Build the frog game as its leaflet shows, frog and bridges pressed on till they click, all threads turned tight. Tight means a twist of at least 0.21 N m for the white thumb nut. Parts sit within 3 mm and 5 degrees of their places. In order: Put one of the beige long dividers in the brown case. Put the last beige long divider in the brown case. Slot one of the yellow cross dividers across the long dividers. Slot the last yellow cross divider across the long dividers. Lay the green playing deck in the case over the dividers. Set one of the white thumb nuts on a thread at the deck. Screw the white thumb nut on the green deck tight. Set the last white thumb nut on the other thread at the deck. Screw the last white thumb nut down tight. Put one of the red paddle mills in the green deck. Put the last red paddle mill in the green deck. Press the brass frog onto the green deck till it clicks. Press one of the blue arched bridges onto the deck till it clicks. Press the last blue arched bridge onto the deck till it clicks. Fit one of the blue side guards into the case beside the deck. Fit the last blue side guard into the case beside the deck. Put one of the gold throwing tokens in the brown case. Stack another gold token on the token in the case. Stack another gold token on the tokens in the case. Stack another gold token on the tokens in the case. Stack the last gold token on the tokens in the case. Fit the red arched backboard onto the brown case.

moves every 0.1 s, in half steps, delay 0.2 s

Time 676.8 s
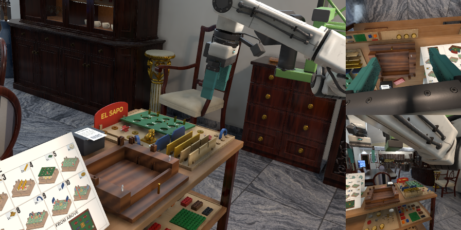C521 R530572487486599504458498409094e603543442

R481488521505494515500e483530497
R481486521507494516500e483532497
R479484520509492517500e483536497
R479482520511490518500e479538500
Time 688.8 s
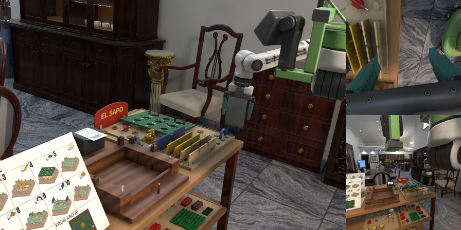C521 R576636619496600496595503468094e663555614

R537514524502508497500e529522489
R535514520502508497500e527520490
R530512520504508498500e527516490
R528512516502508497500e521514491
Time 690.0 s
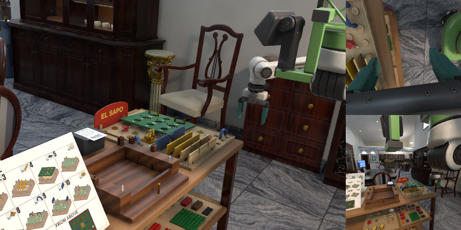C521 R593642629500600500589500455094e675564608

hold
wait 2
B503503499
B508511497
B515520495
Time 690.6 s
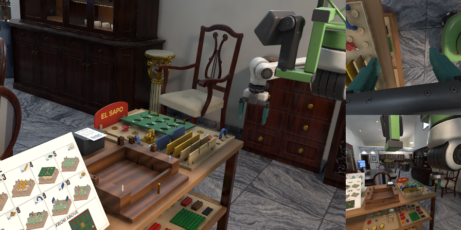C521 R594643630500600500589500455094e674564608

R499500497 B522529493
B528536491
B533542490
B536547489
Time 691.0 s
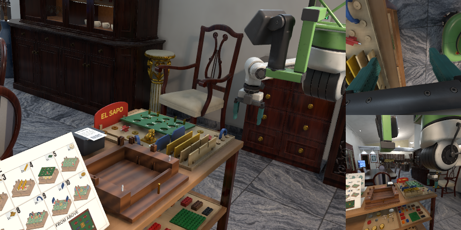C521 R584643626500600500588500453094e663565602

B538549488
B538549488
B537547488
B534544489
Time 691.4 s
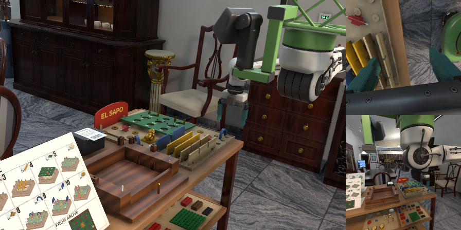C521 R565643619500600500587500450094e642565592

B529538491
B524530493
B517522495
B509513497
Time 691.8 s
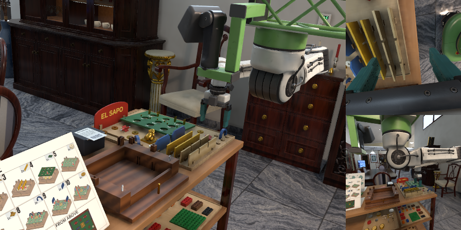C521 R548643613500600501585500447094e626565584

hold
hold
hold
hold
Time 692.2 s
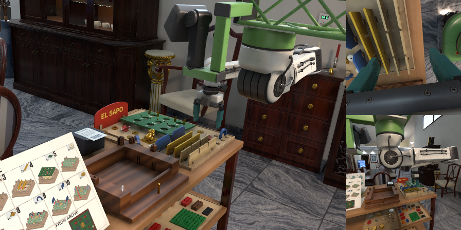C521 R544643612500600500585500447094e623565583

hold
R500526500500500500460
R498554499500500500460
R497574498500500500460
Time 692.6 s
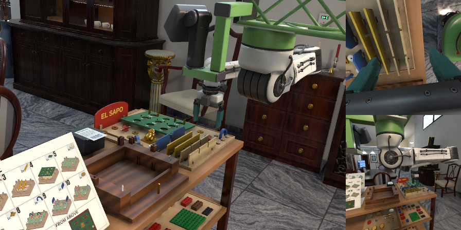C521 R544643612500600501585500447094e623566583

R497580498
R498568499500500500460
R499548497500500500460
R499524497500500500460
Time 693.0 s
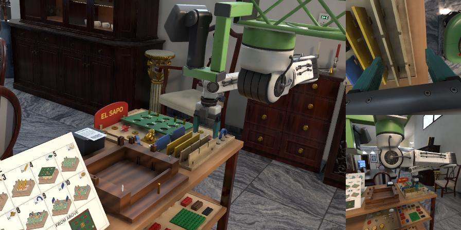C521 R544659611500600500585500447071e621577584

R500508500500500500467
hold
hold
hold
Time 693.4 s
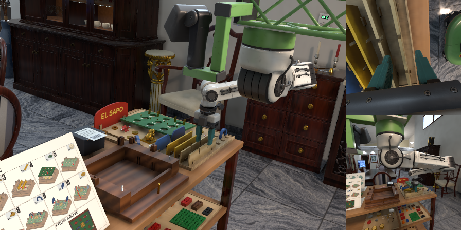C521 R544664611500600500585500447035e621579584

hold
hold
hold
R498498499
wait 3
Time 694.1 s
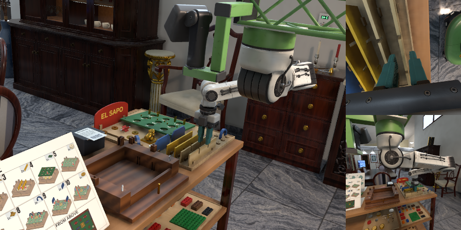C521 R543664611500600500585500447024e621579584

R500520500
R500540500
R498542499e496522500
R501530498e496516500
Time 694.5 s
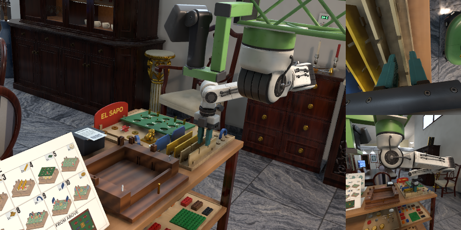C521 R543668611500600500585500447024e620582584

R500516500e498510499
Re500500500
hold
R500498500502500501476
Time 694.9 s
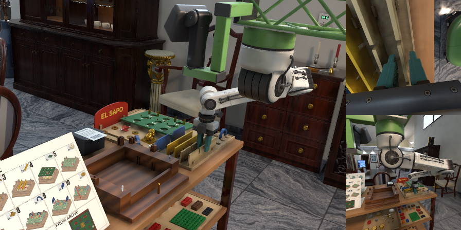C521 R543673611500600500585500447024e619584584

hold
hold
hold
hold
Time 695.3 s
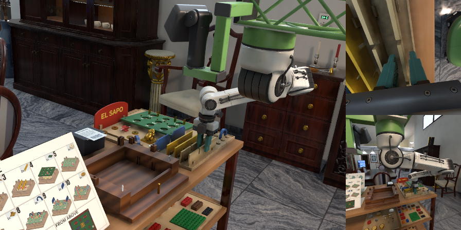C521 R543672611500600500585500447020e619584584

hold
hold
hold
hold
